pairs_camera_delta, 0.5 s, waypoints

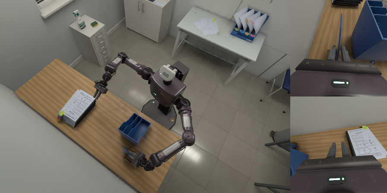R -430 7 1287, -53 83 20, -79 -56 26, 18. L -117 481 1224, -70 -13 70, 55 -72 42, 18. Base. Camera 2256, 3 -45 -89

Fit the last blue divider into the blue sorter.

R: position x=+0 y=+0 z=+0 | L: position x=-31 y=-6 z=+30 rotation rx=-0.2 ry=-0.7 rz=+0.2 | base forward=+0 left=+0 turn_left=+0.0
